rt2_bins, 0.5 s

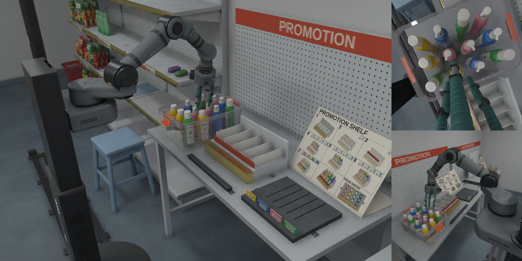R 626 50 198, 5 30 -95, 94 32 15, 55. Base. Camera -271 -1465 944, 44 78 -45, 86 -51 -5

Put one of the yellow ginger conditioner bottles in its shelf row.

0 126 129 113 128 128 128 151 128 128 128
